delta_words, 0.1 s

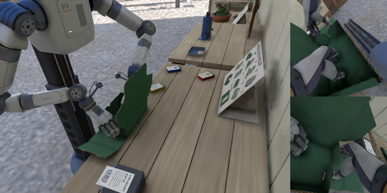R -212 626 642, 6 100 8, 83 -1 -56, 80, tips 15 -1 124, 21 95 126, 4 94 125, -13 95 122, -27 92 108. L -140 671 806, 1 100 0, 39 0 92, 51, tips 15 -15 124, 21 -83 125, 4 -78 124, -13 -80 121, -27 -82 109. Base. Camera 688, -4 58 82, 100 7 0

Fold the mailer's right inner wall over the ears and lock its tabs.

R right 10 away 37 tipaway 0 close 1t500500500i500500500m500500500r500500500l500504499 L right 2 down 14 away 6 tipaway 1 close 15t500494499i500505500m500501500r500500500l500500500 B500500500
